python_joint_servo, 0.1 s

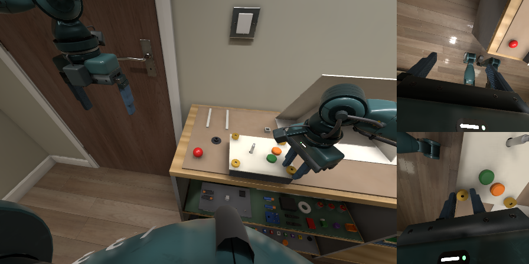R joints 82 54 -81 121 -92 94 132, 384 -204 73, 0 0 -100, 91 41 0, 32. L joints -24 130 33 111 125 -80 38, 394 289 217, 0 0 -100, 0 -100 0, 110. Torso joints 308. Base. Camera 110 13 439, 71 12 -69, 16 -99 0
right.servo_j([1.431, 0.951, -1.414, 2.111, -1.613, 1.649, 2.305])
right.gripper.move(0.032)
left.servo_j([-0.411, 2.277, 0.568, 1.946, 2.186, -1.388, 0.660])
left.gripper.move(0.110)
torso.move(0.308)
base.move(0.000, 0.000, 0.000)

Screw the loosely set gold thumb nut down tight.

right.servo_j([1.427, 0.949, -1.409, 2.111, -1.615, 1.654, 1.844])
